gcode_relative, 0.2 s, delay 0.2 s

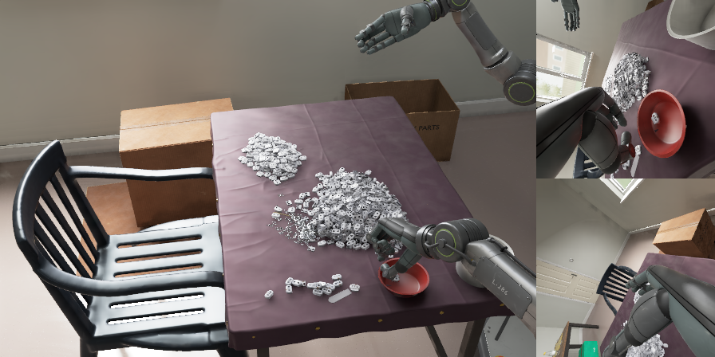R 732 2 348, -8 99 -12, 93 3 -37, 114, tips 18 -13 147, 25 124 148, 5 125 149, -15 125 145, -33 123 122. L 447 492 57, 44 31 -85, -67 74 -7, 3, tips 20 -40 129, 22 -70 130, 8 -52 88, -12 -48 79, -26 -46 71. Camera 109 1273 921, 50 -62 -60, -79 -61 -3

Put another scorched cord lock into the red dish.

T1 G91 G1 X0.2 Y0.2 Z-0.1
T2 G91 G1 X10.6 Y14.8 Z-10.9 A1.3 B0.8 C-2.1 S14.1
